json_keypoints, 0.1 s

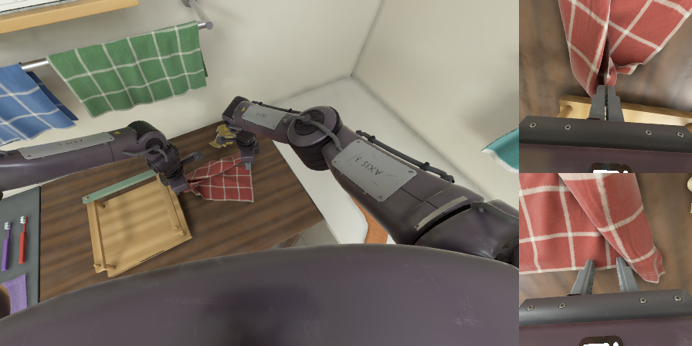R 576 -26 798, 0 0 -100, 100 -4 0, 32. L 490 210 835, 12 4 -99, -94 -33 -13, 2. Base. Head -8 60. Camera 123 -7 1509, 49 -7 -87, -14 -99 0
{"right": {"points": [576.4, -25.2, 917.8, 550.4, -24.6, 797.8, 602.2, -26.6, 797.8]}, "left": {"points": [475.0, 205.5, 954.2, 479.4, 206.8, 833.8, 500.0, 214.1, 836.6]}, "base": [0.0, 0.0, 0.000], "head": [-0.138, 1.049]}

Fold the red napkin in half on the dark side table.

{"right": {"points": [576.6, -24.8, 913.9, 550.7, -24.2, 794.0, 602.5, -26.2, 793.9]}, "left": {"points": [474.8, 205.5, 954.3, 478.9, 206.7, 833.8, 500.4, 214.3, 836.8]}}
